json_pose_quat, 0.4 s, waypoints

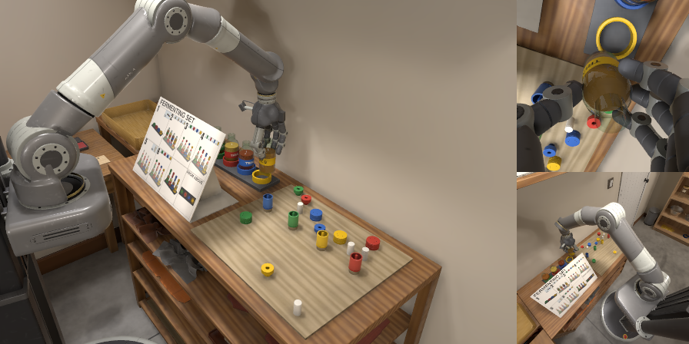R 694 208 162, 4 2 -100, 85 52 5, 48, tips 0 -32 175, 30 24 176, 0 39 179, -30 23 176. Base. Camera 140 -897 796, 37 78 -50, 91 -42 1
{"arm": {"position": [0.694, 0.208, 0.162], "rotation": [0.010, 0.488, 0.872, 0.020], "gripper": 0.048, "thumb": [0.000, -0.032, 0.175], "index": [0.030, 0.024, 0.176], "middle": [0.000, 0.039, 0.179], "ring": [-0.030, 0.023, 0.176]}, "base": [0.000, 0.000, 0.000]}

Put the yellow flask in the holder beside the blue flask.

{"arm": {"position": [0.697, 0.253, 0.141], "rotation": [0.013, 0.487, 0.873, 0.024], "gripper": 0.034, "thumb": [0.000, -0.001, 0.163], "index": [0.030, 0.013, 0.172], "middle": [0.000, 0.007, 0.170], "ring": [-0.030, 0.012, 0.173]}}
